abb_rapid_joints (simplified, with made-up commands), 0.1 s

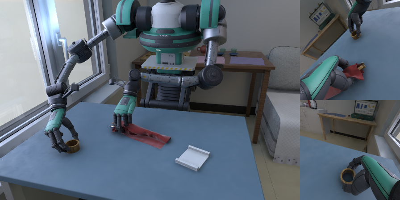R joints 51 47 -60 72 80 -32 20, 615 -230 24, 0 48 -88, 100 -1 0, 45, tips 15 15 125, 24 75 125, 6 75 125, -10 42 56, -22 42 51. L joints 39 6 -67 92 1 -82 62, 445 -98 14, -1 1 -100, -99 11 1, 6, tips 16 -37 122, 23 -58 124, 6 -58 124, -10 -43 56, -22 -42 51. Torso joints 263. Base. Camera 1180 264 478, -88 -29 -39, -30 95 -3
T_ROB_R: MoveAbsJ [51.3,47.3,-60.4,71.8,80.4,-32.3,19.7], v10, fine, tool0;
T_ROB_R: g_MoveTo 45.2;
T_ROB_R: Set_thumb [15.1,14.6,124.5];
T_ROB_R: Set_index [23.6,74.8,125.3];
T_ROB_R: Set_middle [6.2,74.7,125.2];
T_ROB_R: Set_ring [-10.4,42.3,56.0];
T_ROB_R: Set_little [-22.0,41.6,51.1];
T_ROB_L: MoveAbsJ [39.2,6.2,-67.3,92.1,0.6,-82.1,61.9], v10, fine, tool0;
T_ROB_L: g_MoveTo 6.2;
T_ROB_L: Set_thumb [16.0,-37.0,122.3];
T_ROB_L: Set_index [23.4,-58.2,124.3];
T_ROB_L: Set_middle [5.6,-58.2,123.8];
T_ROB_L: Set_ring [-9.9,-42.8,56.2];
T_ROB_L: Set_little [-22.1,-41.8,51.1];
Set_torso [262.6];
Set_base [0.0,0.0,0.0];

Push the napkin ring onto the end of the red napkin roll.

T_ROB_R: MoveAbsJ [51.3,47.2,-60.4,71.7,80.5,-32.2,19.6], v10, fine, tool0;
T_ROB_R: g_MoveTo 30.3;
T_ROB_R: Set_thumb [16.0,33.4,121.5];
T_ROB_R: Set_index [22.6,65.8,124.3];
T_ROB_R: Set_middle [6.0,65.7,123.4];
T_ROB_R: Set_ring [-10.6,42.6,55.7];
T_ROB_R: Set_little [-21.3,40.8,51.7];
T_ROB_L: MoveAbsJ [39.2,6.2,-67.3,92.0,0.6,-82.1,61.9], v10, fine, tool0;
T_ROB_L: g_MoveTo 0.0;
T_ROB_L: Set_thumb [16.2,-42.7,120.5];
T_ROB_L: Set_index [22.9,-54.7,123.1];
T_ROB_L: Set_middle [5.5,-55.4,122.7];
T_ROB_L: Set_ring [-9.9,-42.8,56.0];
T_ROB_L: Set_little [-21.7,-41.5,51.4];
Set_base [0.1,-0.1,0.0];
